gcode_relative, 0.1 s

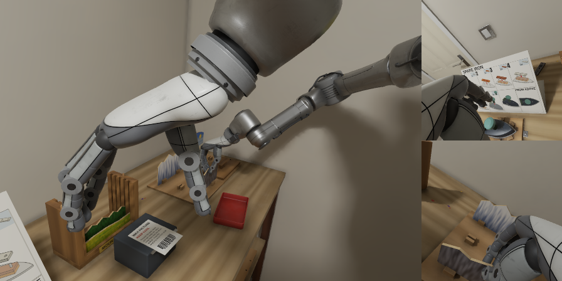R 479 -621 96, 6 8 -99, 80 -60 0, 0, tips 17 44 134, 24 60 132, 6 60 131, -11 66 131. L 674 -17 370, 0 0 -100, -100 0 0, 104, tips 9 10 133, 25 -112 135, 6 -113 135, -11 -113 131. Base. Camera 662 222 534, -20 -92 -35, -98 18 9

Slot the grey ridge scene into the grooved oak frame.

T1 G91 G1 X0.6 Y0.4 Z13.7
